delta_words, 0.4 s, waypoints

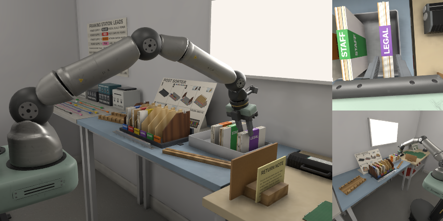R 313 320 1082, 29 93 24, 63 0 -77, 36. Base. Camera 1238, 0 21 98, 100 0 0

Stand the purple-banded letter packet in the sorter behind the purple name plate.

R down 4
